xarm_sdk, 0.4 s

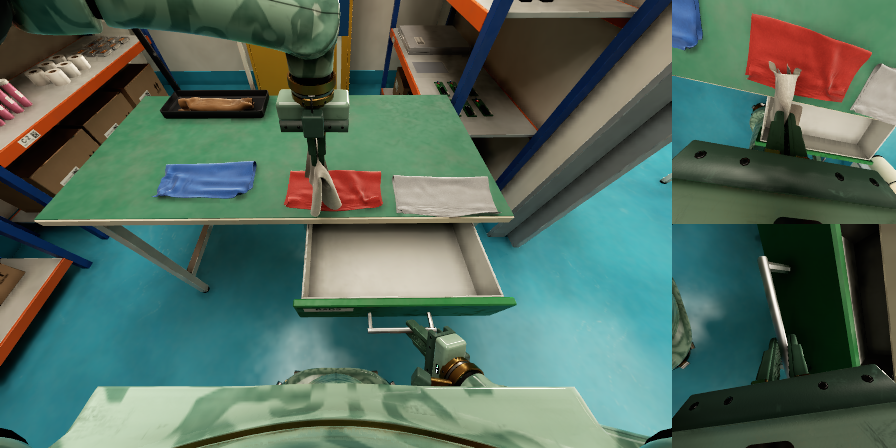R 266 -174 702, 68 30 -67, 70 -1 71, 12. L 536 35 965, 0 0 -100, 0 -100 0, 3. Base. Head 0 56. Camera 181 0 1262, 56 0 -83, 0 -100 0
right.set_servo_cartesian([266.0, -174.5, 702.3, 133.3, -12.5, 102.4])
right.set_gripper_position(90)
left.set_servo_cartesian([536.0, 35.4, 964.5, -179.7, -0.1, 0.2])
left.set_gripper_position(24)
base.move(0.0, 0.0, 0.0)
head.move(0.0, 56.1)

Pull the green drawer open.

right.set_servo_cartesian([249.1, -172.8, 704.9, 133.6, -13.6, 102.3])
right.set_gripper_position(0)
left.set_servo_cartesian([535.0, 35.5, 965.2, -179.7, -0.2, 0.2])
left.set_gripper_position(0)
